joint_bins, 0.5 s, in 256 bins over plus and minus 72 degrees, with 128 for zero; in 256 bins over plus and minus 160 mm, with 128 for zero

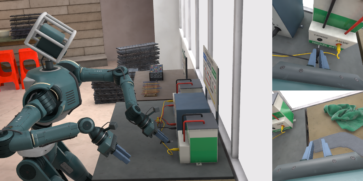R joints 117 106 -118 129 -119 52 32, 422 -421 951, 71 1 -70, 1 -100 0, 26. L joints 91 -6 -113 74 -132 68 100, 578 -89 865, 71 2 -70, 3 -100 1, 11. Torso joints 350. Base. Camera 571 -1661 1638, -7 95 -31, 100 6 -6

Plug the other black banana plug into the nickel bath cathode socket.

128 128 128 128 128 128 128 61 127 128 128 126 128 126 126 1 128 128 128 128
